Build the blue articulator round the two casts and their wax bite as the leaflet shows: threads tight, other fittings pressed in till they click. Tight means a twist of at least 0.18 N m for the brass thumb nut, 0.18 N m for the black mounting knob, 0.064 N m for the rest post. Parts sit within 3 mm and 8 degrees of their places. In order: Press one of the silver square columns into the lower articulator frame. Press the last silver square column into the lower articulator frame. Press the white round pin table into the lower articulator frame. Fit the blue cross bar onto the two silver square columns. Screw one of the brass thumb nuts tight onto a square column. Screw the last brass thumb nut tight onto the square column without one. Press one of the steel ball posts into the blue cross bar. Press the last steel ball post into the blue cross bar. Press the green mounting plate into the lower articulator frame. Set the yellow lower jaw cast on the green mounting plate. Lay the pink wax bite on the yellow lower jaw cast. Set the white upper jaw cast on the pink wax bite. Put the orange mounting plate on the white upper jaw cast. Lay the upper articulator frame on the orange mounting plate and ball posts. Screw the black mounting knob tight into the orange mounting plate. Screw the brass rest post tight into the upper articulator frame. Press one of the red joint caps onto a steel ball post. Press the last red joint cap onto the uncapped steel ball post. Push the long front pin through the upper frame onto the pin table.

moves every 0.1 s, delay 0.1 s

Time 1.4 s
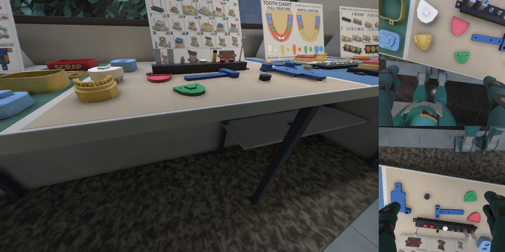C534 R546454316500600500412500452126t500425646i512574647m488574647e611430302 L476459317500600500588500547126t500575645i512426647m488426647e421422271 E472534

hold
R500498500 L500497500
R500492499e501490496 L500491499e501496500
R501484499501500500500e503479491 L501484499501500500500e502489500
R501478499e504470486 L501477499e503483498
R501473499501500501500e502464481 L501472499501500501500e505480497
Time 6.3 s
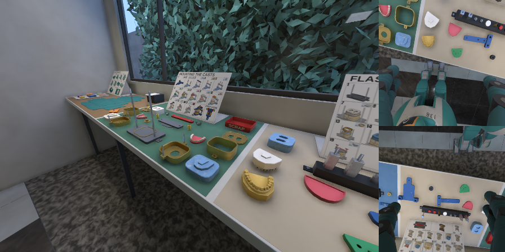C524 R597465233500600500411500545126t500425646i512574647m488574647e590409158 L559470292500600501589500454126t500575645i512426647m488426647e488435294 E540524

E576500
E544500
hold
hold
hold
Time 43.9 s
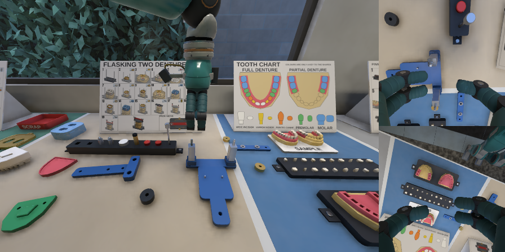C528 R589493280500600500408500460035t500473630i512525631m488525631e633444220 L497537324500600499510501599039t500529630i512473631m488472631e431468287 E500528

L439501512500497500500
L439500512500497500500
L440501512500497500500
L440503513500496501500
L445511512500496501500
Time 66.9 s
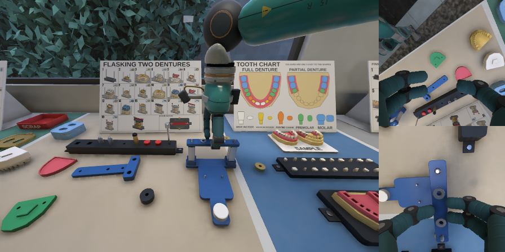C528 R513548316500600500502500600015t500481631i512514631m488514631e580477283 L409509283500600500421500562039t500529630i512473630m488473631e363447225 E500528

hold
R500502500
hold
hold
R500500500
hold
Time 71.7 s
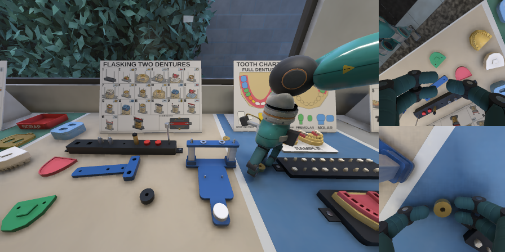C528 R546567312501600500578499563034t500474630i512525631m488525631e604485270 L409509283500600500421500562011t500515629i512487630m488487630e363447225 E500528

hold
Rt500506500i500494499m500494499
hold
hold
Ri500495500m500495500
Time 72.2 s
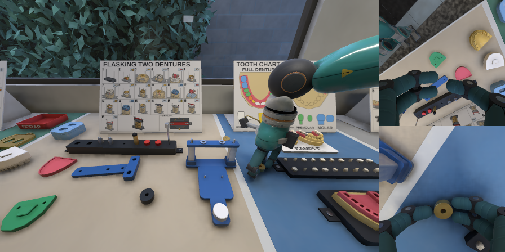C528 R546567312501600500578499563023t500479630i512520630m488520630e604485270 L409509283500600500421500562011t500515629i512487630m488487630e363447225 E500528

Rt500502500i500495500m500495500
Rt500502500i500495500m500495500
Rt500498500i500501500m500495500
Rt500501499i500499499m500499499
Rt500504497i500497498m500498498
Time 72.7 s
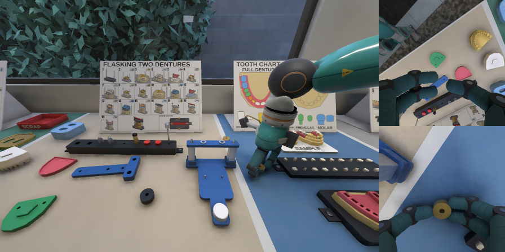C528 R546567312501600500578499563020t500479630i512517630m488515631e604485270 L409509283500600500421500562011t500515629i512487630m488487630e363447225 E500528

Rt500506497i500496498
Rt500504498i500497499
Ri500497499m500497499
hold
R500497500t500504499i500495499m500496499
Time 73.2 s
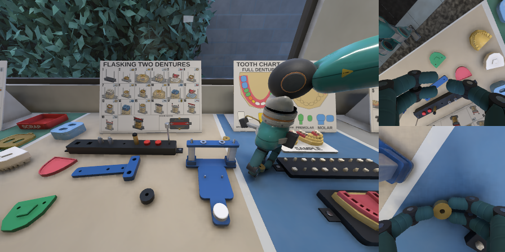C528 R546567312501600500578499563018t500481629i512517630m488516630e604485270 L409509283500600500421500562011t500515629i512487630m488487630e363447225 E500528

R500488501
R500476501500497501500 Lt500494500i500505500m500504500
R499462500500488501500
R495452501500477501500t500505498i500495498m500495498 Lt500495500m500505500
R482448502500467501500i500495497e494470507 Lt500496500i500505500m500505500
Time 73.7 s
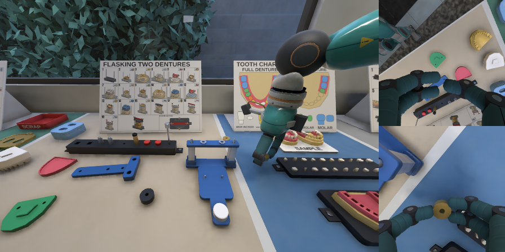C528 R545552312499600501565500576018t500481629i512516631m488515631e606476270 L409509283500600500421500562001t500509630i512491630m488491630e363447225 E500528

R469452503499460501500t500506498m500495497 Lt500496500i500505500m500505500
R453466504500458501500t500507497i500494497m500494497 Lt500501500i500501500m500500501
R443481505501458501500 Lt500497498i500503499m500503499
R439493505501457500500 Lt500492494i500506496m500507496
R439499505501458501500 Lt500488492i500510494m500510494
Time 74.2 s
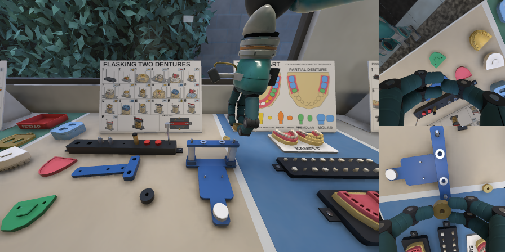C528 R520536314497600500493499600018t500481629i512516631m488515631e589470280 L409509283500600500421500562000t500505628i512496630m488496630e363447225 E500528

R445503504501463501500 Lt500489493m500509495
R454506504502469501500
R472513503502479501500 Li500508496
R487517501501489501500t500504499i500495498m500496498 Lt500493496i500507497
R496511500500495501500t500505498i500495497m500495497 Lm500506497
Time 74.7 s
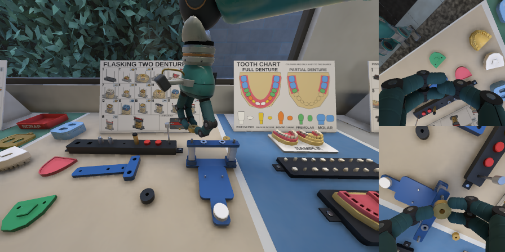C528 R500541316496600500447497585018t500481629i512516631m488515631e571474285 L409509283500600500421500562000t500502627i512498629m488498629e364447225 E500528

R499503500 Lt500494497i500506497
R500500500t500505498 Lt500495497i500505497m500505497
Li500504498m500505498
Lt500495497
hold
R501501500501500500500 Lt500496498i500504498m500504498
R501503500 Lt500497498i500503498m500503498
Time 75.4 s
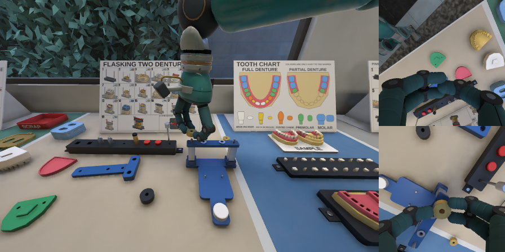C528 R500542316495600500446497584018t500481629i512516631m488515631e571475285 L409509283500600500421500562000t500503628i512497630m488497630e363447225 E500528

R500504500 Lt500497498
R500504500500500501500 Li500503498
R500504500 Lt500496498i500504498m500504498
R501504500
R500505499
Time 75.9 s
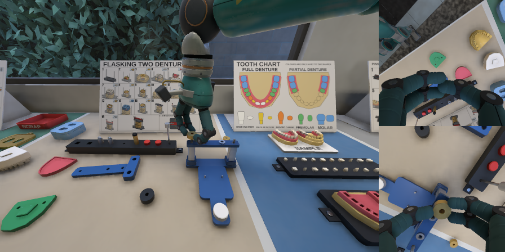C528 R500544316494600501446496584018t500481629i512516631m488515631e572476285 L409509283500600500421500562000t500503628i512497630m488497630e363447225 E500528

R500505500 Li500503498m500503498
R500505500 Lt500497498
R500504500
hold
Lt500496498
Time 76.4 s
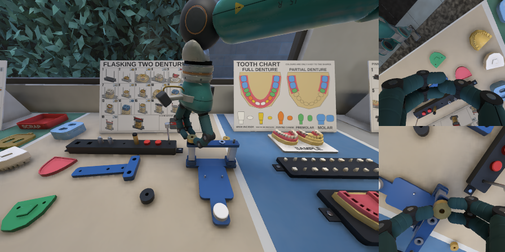C528 R500546316494600501446496584018t500481629i512516630m488515630e571477285 L409509283500600500421500562000t500503628i512497630m488497630e363447225 E500528

hold
Rt500506498i500494497m500494497
Ri500493497 Lt500497498
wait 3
Lt500496498
hold
hold
R501502500500516500500t500511495i500490495m500491495 L509499502500502500500t500497498
R501502499500539500500t500513494i500489494m500489495 L523498505500504499500t500498498m500503498
R501501499500554500500i500488494 L539496508500507498500
R500501499500558500500m500488494 L551495511500509496500t500496498m500504498
